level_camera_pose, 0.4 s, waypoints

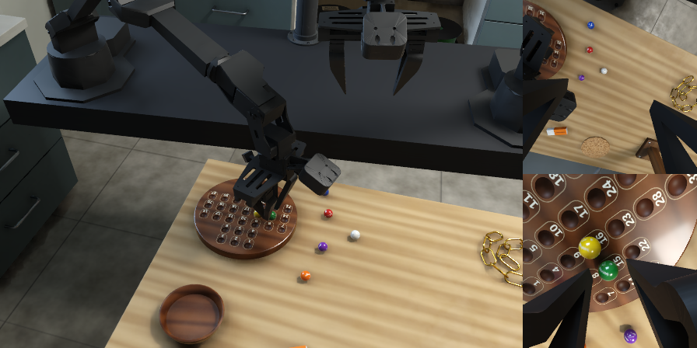R 19 609 564, 5 100 -3, 56 0 83, 29. L 155 379 588, 5 100 -3, 99 -6 -13, 66. Camera 644, 0 68 73, 100 0 0
R505652391505600497556500583029 L539595397505600497599494487066

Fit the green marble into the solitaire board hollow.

R505654391
